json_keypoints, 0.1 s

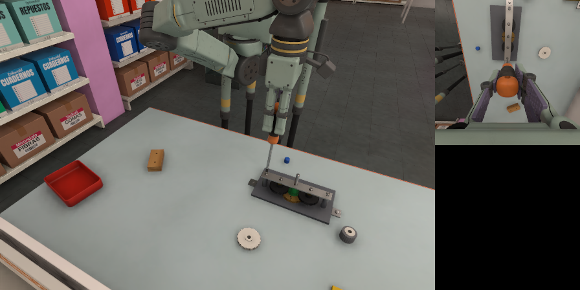R 551 280 217, 0 0 -100, 99 17 0, 30. Base. Camera 1002 440 520, -64 -45 -63, -57 82 0
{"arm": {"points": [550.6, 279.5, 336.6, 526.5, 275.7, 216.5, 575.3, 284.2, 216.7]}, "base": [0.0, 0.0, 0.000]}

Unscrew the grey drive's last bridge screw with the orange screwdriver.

{"arm": {"points": [552.2, 277.8, 336.6, 543.5, 282.7, 216.6, 562.3, 275.4, 216.6]}, "base": [-0.1, 0.0, 0.000]}
